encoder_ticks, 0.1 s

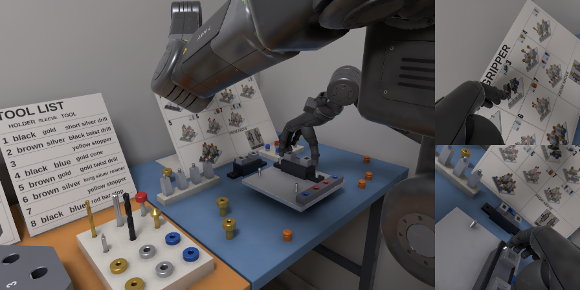R joints 12 15 -35 117 3 -85 27, 399 -75 92, 0 -2 -100, 97 22 -1, 85, tips 15 -3 125, 21 98 126, 4 97 125, -13 95 122, -27 95 107. L joints 64 8 -35 60 36 -76 1, 660 83 252, 0 0 -100, -91 42 0, 96, tips 15 12 123, 21 -106 124, 4 -106 125, -13 -107 122, -28 -104 102. Torso joints 396. Base. Camera -187 456 425, 84 -42 -36, -46 -88 -4
2187,2219,1645,3381,2083,1081,2351,85,15,-3,125,21,98,126,4,97,125,-13,95,122,-27,95,107,2771,2140,1655,2728,2459,1187,2064,96,15,12,123,21,-106,124,4,-106,125,-13,-107,122,-28,-104,102,396,0,0,2048

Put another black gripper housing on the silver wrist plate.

2187,2218,1645,3381,2083,1082,2351,81,15,-1,124,21,95,126,4,96,126,-13,95,122,-27,97,106,2771,2140,1655,2728,2459,1187,2064,96,15,12,123,21,-106,124,4,-106,125,-13,-107,122,-28,-104,102,396,0,0,2048
